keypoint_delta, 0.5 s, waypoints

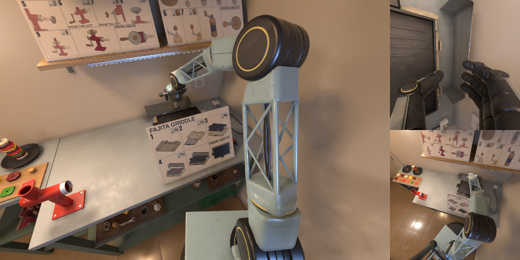R -152 553 804, -29 83 49, -31 -56 77, 40, tips 0 -38 177, 30 25 178, 0 25 179, -30 26 178. Base. Camera 703, 0 72 69, 100 0 0

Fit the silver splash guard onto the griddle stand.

R471515518504489524512499501t500512499i500499499m500498500r500497500 B500500500
